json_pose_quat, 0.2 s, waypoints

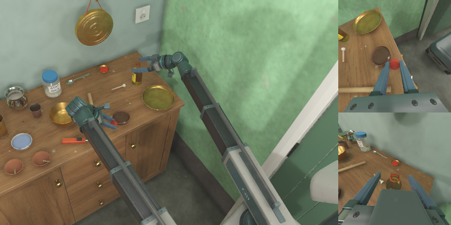R 951 -382 931, 78 36 -50, 42 -91 0, 80. L 783 -91 862, -17 -59 -79, -89 43 -13, 27. Camera 100 436 2039, 37 -51 -78, -70 -71 13
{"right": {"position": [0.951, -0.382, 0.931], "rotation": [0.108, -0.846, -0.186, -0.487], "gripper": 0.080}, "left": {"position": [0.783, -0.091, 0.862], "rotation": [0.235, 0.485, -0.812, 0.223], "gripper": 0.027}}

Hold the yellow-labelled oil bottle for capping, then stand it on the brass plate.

{"right": {"position": [0.951, -0.382, 0.930], "rotation": [0.109, -0.847, -0.185, -0.487]}, "left": {"position": [0.774, -0.101, 0.884], "rotation": [0.292, 0.503, -0.772, 0.255], "gripper": 0.000}}
